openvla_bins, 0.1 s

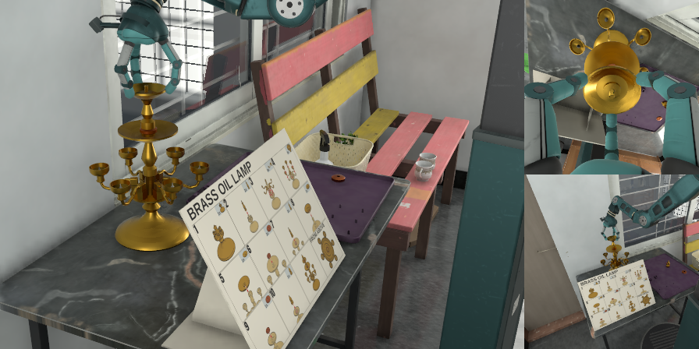R -235 -179 1352, -2 92 40, 53 -32 78, 76, tips 0 -45 152, 40 23 152, -41 24 152. Base. Camera 718, 3 -92 -40

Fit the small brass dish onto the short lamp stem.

128 129 129 128 128 128 106 128 128 128 128 128 128 128 128 128 128 128 128
